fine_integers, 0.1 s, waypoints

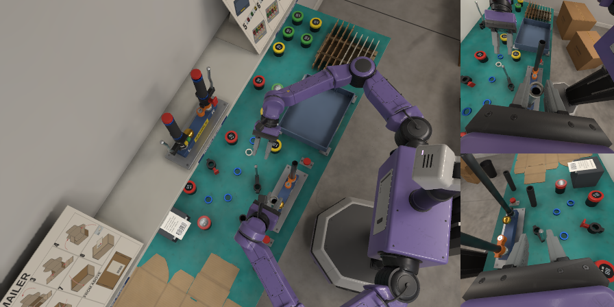R 569 -125 175, 8 75 -66, 99 -11 0, 37. L 477 67 289, -20 -74 -64, -97 26 0, 30. Base. Camera 428 350 1556, 18 -31 -94, -96 -25 -10
56913,-12507,17502,-18219,-16282,-8302,3746,47750,6686,28876,14406,-18742,6681,3000,0,0,0

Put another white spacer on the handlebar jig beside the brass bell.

57923,-11893,12075,-16290,-17681,-7550,3746,47715,6798,28812,14439,-18680,6716,0,-45,0,-4
